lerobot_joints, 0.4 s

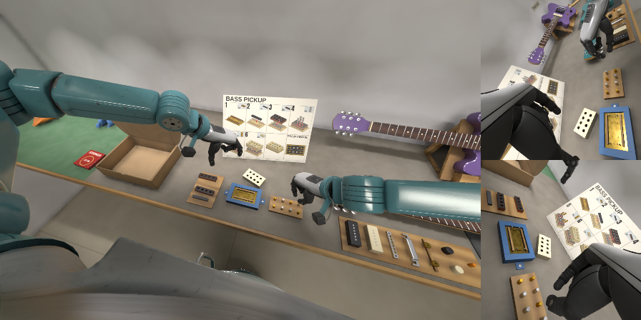R joints 92 42 -117 124 35 -48 69, 398 -94 972, -1 0 -100, 79 61 -1, 3, tips 16 33 123, 16 59 123, 6 43 73. L joints 106 56 -116 122 73 -38 24, 429 159 1054, 0 0 -100, -66 75 0, 56, tips 15 2 125, 15 -95 125, 6 -44 74. Torso joints 403. Base. Head 16 50. Camera 113 21 1455, 61 18 -77, 27 -96 0
{"right_j1.pos": 91.6, "right_j2.pos": 41.6, "right_j3.pos": -117.0, "right_j4.pos": 124.3, "right_j5.pos": 34.8, "right_j6.pos": -48.2, "right_j7.pos": 69.2, "right_grip.pos": 3, "right_thumb_x.pos": 15.7, "right_thumb_y.pos": 33.3, "right_thumb_z.pos": 122.7, "right_index_x.pos": 16.4, "right_index_y.pos": 58.6, "right_index_z.pos": 123.4, "right_middle_x.pos": 6.2, "right_middle_y.pos": 43.4, "right_middle_z.pos": 73.4, "left_j1.pos": 106.0, "left_j2.pos": 55.9, "left_j3.pos": -116.0, "left_j4.pos": 121.6, "left_j5.pos": 72.6, "left_j6.pos": -37.9, "left_j7.pos": 24.5, "left_grip.pos": 58, "left_thumb_x.pos": 14.7, "left_thumb_y.pos": 1.6, "left_thumb_z.pos": 124.6, "left_index_x.pos": 14.9, "left_index_y.pos": -94.8, "left_index_z.pos": 125.3, "left_middle_x.pos": 6.1, "left_middle_y.pos": -43.7, "left_middle_z.pos": 74.2, "t1.pos": 402.8, "forward.pos": 0.0, "left.pos": 0.0, "turn_left.pos": 0.0, "pan.pos": 15.9, "tilt.pos": 50.2}

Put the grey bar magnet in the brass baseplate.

{"right_j1.pos": 86.4, "right_j2.pos": 32.7, "right_j3.pos": -118.1, "right_j4.pos": 116.1, "right_j5.pos": 30.9, "right_j6.pos": -42.9, "right_j7.pos": 67.8, "right_grip.pos": 13, "right_thumb_x.pos": 14.8, "right_thumb_y.pos": 27.2, "right_thumb_z.pos": 124.2, "right_index_x.pos": 14.6, "right_index_y.pos": 65.5, "right_index_z.pos": 125.6, "right_middle_x.pos": 6.2, "right_middle_y.pos": 43.6, "right_middle_z.pos": 74.0, "left_j1.pos": 98.6, "left_j2.pos": 61.4, "left_j3.pos": -120.4, "left_j4.pos": 115.2, "left_j5.pos": 94.3, "left_j6.pos": -29.6, "left_j7.pos": -20.7, "left_grip.pos": 58, "left_thumb_x.pos": 15.5, "left_thumb_y.pos": 1.1, "left_thumb_z.pos": 123.9, "left_index_x.pos": 15.7, "left_index_y.pos": -94.8, "left_index_z.pos": 125.1, "left_middle_x.pos": 6.1, "left_middle_y.pos": -43.7, "left_middle_z.pos": 74.7, "t1.pos": 403.3, "forward.pos": 0.0, "left.pos": 0.0, "turn_left.pos": 0.0, "pan.pos": 15.8, "tilt.pos": 50.3}
